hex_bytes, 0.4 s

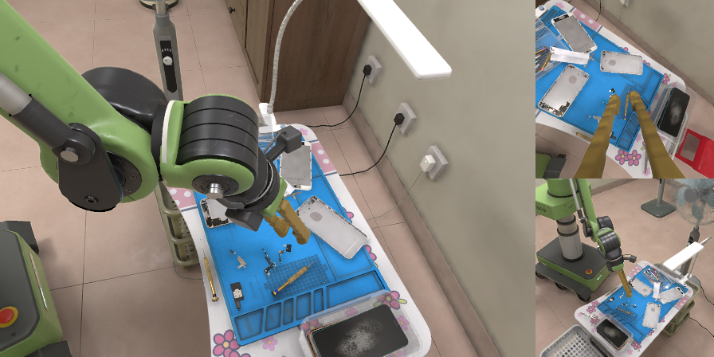R 80 496 283, 41 90 16, 83 -29 -48, 18. Camera 620, 7 79 61, 100 -9 0

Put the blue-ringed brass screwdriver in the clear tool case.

6CA8819F08B9913B5CCF2
